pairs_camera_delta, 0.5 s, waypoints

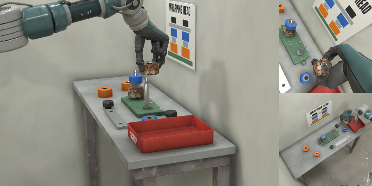R 29 -80 1332, 2 97 26, 68 -21 70, 47, tips 15 14 125, 24 76 125, 7 76 125, -10 42 57, -22 41 51. Base. Camera 455, -3 -96 -26

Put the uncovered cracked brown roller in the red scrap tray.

position x=+10 y=+96 z=-69 rotation rx=-0.1 ry=+0.1 rz=+0.0 grip=-15 thumb thumb_x=+1 thumb_y=+19 thumb_z=-3 index index_x=-1 index_y=-9 index_z=-1 middle middle_x=+0 middle_y=-10 middle_z=-3 ring ring_x=+0 ring_y=+1 ring_z=-1 little little_x=+0 little_y=+0 little_z=+0 | base forward=+0 left=+0 turn_left=+0.0
